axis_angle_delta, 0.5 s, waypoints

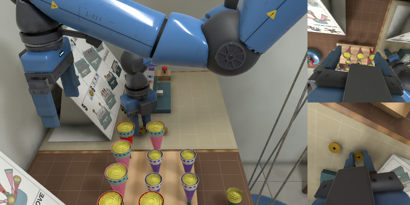R 495 -48 799, 0 0 -100, 79 61 0, 26. L 595 187 1039, 0 0 -100, 0 -100 0, 94. Base. Camera 343 629 1343, 13 -83 -55, -99 -12 -5

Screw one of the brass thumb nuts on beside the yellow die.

right position: 0.5 -2.3 4.0; rotation: 0.00 0.00 1.00 11.1; gripper: 0.0
left position: 0.0 0.0 0.0
